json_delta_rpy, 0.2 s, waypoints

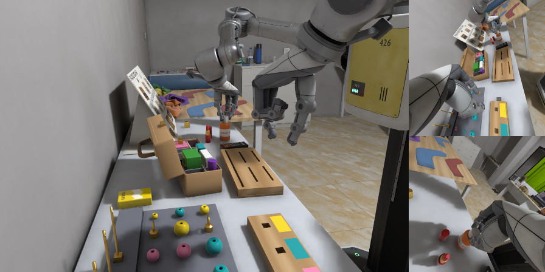R 478 -284 92, 1 -3 -100, -76 -65 1, 17, tips 16 34 134, 25 68 135, 7 67 135, -11 46 60. L 504 288 203, 0 0 -100, -50 87 0, 13, tips 15 -30 134, 16 -71 136, 7 -47 79, -11 -43 71. Base. Camera 698 730 354, -13 -94 -31, -99 15 -3

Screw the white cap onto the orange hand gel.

{"right": {"position": {"x": -0.1, "y": -1.2, "z": -3.5}, "rotation": {"roll": 0.4, "pitch": 0.1, "yaw": -16.0}, "grip": 0.02, "thumb": {"thumb_x": 1.0, "thumb_y": 24.0, "thumb_z": -8.0}, "index": {"index_x": -2.0, "index_y": -12.3, "index_z": -3.9}, "middle": {"middle_x": -1.0, "middle_y": -10.9, "middle_z": -4.0}, "ring": {"ring_x": 0.0, "ring_y": -0.4, "ring_z": 0.1}}, "left": {"position": {"x": 0.0, "y": -0.3, "z": 0.2}, "rotation": {"roll": 0.1, "pitch": 0.0, "yaw": 0.0}, "grip": 0.13, "thumb": {"thumb_x": -0.2, "thumb_y": 0.4, "thumb_z": 0.0}, "index": {"index_x": -0.2, "index_y": -0.5, "index_z": -0.1}, "middle": {"middle_x": -0.1, "middle_y": -0.1, "middle_z": 0.2}, "ring": {"ring_x": -0.5, "ring_y": 0.1, "ring_z": 0.0}}}
